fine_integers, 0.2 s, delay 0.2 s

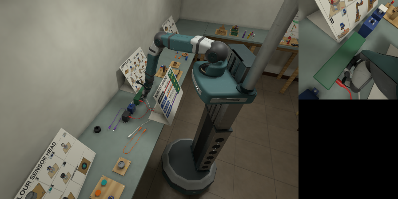R 461 -277 33, 38 45 -81, -27 -79 -56, 1, tips 18 35 106, 19 56 108, 7 45 63. Base. Camera 430 766 1043, -2 -72 -70, -100 3 0
46145,-27736,3306,-25143,4983,-3975,105,1777,3461,10613,1913,5617,10809,677,4514,6291,0,0,0

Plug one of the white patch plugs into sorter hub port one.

46122,-27610,3279,-25123,4982,-3977,1532,1683,2494,10602,1705,6750,10711,677,4414,6891,14,0,5
